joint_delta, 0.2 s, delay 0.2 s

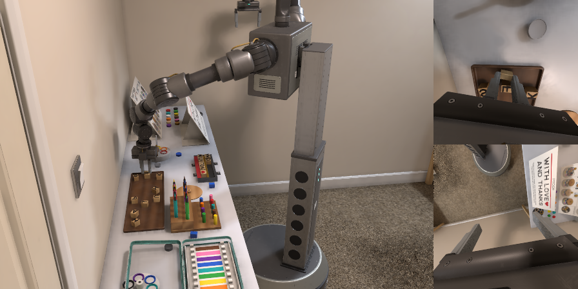R joints 168 45 -130 124 -84 53 -150, 343 -352 1389, 0 0 -100, 84 54 0, 110. L joints 70 32 -113 60 -52 1 -127, 557 370 809, 0 0 -100, -93 -36 0, 24. Torso joints 875. Base. Camera -449 1698 1706, 39 -82 -42, -90 -43 -1

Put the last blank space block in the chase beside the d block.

R501501500501500500500500 L540546517648456443586476 B500500500
